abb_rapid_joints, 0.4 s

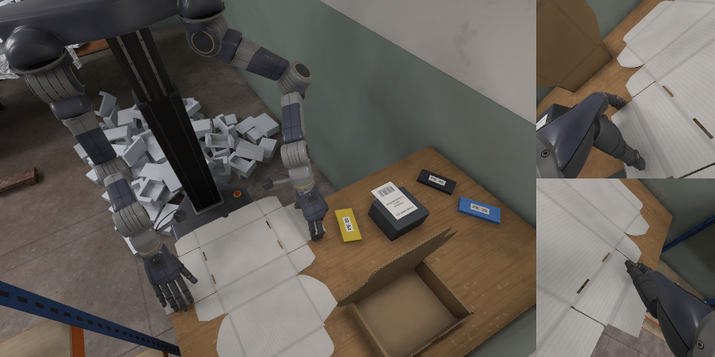R joints 3 22 -13 84 1 -82 10, 515 -150 854, -24 0 -97, 97 0 -24, 29, tips 56 104 74, 27 143 97, 4 154 102, -17 145 98, -39 121 88. L joints 54 57 -92 78 41 -55 33, 562 260 861, -11 0 -99, -99 0 11, 96, tips 15 12 123, 24 -106 124, 7 -105 126, -10 -40 66, -21 -39 59. Torso joints 652. Base. Camera 913 18 1643, -57 22 -79, 45 89 -8
T_ROB_R: MoveAbsJ [2.7,21.6,-12.6,83.8,0.9,-81.9,10.1], vmax, fine, tool0;
T_ROB_R: g_MoveTo 29.4;
T_ROB_R: Set_thumb [55.7,104.0,74.4];
T_ROB_R: Set_index [26.9,143.2,97.1];
T_ROB_R: Set_middle [3.8,153.5,101.7];
T_ROB_R: Set_ring [-17.3,144.7,97.7];
T_ROB_R: Set_little [-39.2,121.3,87.5];
T_ROB_L: MoveAbsJ [54.1,56.9,-91.6,78.4,41.1,-55.4,33.1], vmax, fine, tool0;
T_ROB_L: g_MoveTo 96.0;
T_ROB_L: Set_thumb [15.1,12.3,123.0];
T_ROB_L: Set_index [24.2,-106.2,124.1];
T_ROB_L: Set_middle [6.6,-105.4,125.6];
T_ROB_L: Set_ring [-9.8,-40.1,66.1];
T_ROB_L: Set_little [-21.1,-38.8,59.5];
Set_torso [651.6];
Set_base [0.0,0.0,0.0];

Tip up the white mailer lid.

T_ROB_R: MoveAbsJ [2.6,23.3,-12.6,86.5,2.2,-86.7,8.9], vmax, fine, tool0;
T_ROB_R: g_MoveTo 27.1;
T_ROB_R: Set_thumb [55.7,104.3,74.5];
T_ROB_R: Set_index [27.0,143.2,97.0];
T_ROB_R: Set_middle [4.8,148.5,107.2];
T_ROB_R: Set_ring [-17.2,144.6,97.8];
T_ROB_R: Set_little [-39.8,123.1,85.0];
T_ROB_L: MoveAbsJ [52.6,60.1,-90.2,78.1,45.7,-58.6,33.2], vmax, fine, tool0;
T_ROB_L: g_MoveTo 91.8;
T_ROB_L: Set_thumb [15.1,8.3,124.0];
T_ROB_L: Set_index [23.2,-98.2,125.1];
T_ROB_L: Set_middle [6.6,-99.5,125.6];
T_ROB_L: Set_ring [-9.9,-40.1,66.1];
T_ROB_L: Set_little [-20.6,-38.8,60.0];
Set_base [0.0,0.1,0.0];
